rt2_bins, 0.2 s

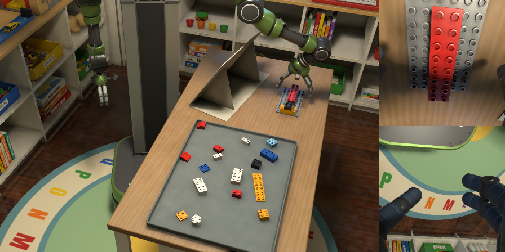R -78 -252 627, 38 8 -92, 90 19 39, 45, tips 0 -32 145, 12 30 147, -12 30 147. L 133 625 832, -1 -2 -100, -40 -92 2, 126, tips 0 73 146, 12 -71 147, -12 -71 147. Base. Camera 1704 70 1989, -76 5 -65, 5 100 1

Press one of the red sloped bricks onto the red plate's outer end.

0 128 128 128 128 128 128 163 128 128 128 128 128 128 128 128 128 150 116 136 141 123 120 45 128 125 128 128 132 128 128 130 128 128 128 128
